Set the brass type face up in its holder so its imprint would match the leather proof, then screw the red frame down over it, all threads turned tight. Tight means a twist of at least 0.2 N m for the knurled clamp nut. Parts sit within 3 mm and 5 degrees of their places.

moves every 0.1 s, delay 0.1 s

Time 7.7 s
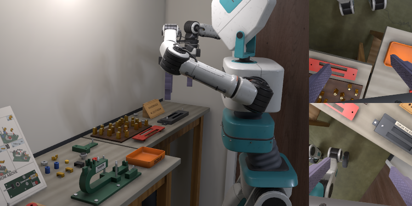C514 R543601758500600500508500600128e605547798 L516601688500600500493500400128e518553616

hold
B500500498
B500500492
B500500484
B500500477
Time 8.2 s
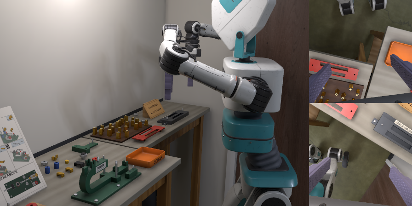C514 R545601759500600500509500600128e606547798 L516601690500600500491500400128e517553617

B500500470
B500500462
R501500501 L500500501 B500500455
B500500449
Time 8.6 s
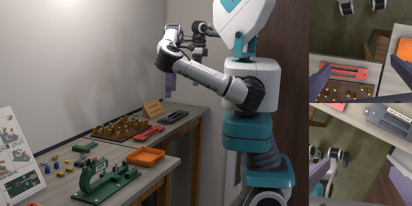C514 R553601764500600500518500598128e618547798 L518601697500600500482500402128e513553625

B500500444
B500500438
L501500500 B500500433
B500500429
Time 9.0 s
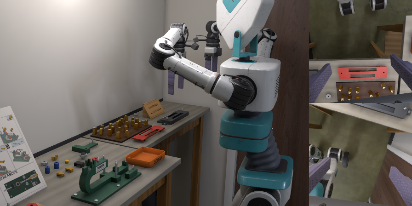C514 R570601772500600500535500594128e641548794 L525601713500600500466500406128e507553642

B500500426
B500500424
B500500422
R501500500 B500500420
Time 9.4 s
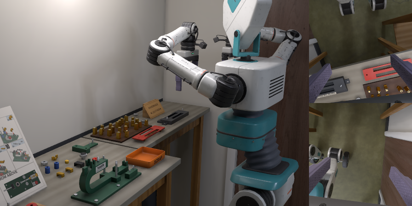C514 R598601778500600500558500582128e669548783 L539601732500600500442500418128e504553666

B500500419
B500500419
B500500420
B500500422
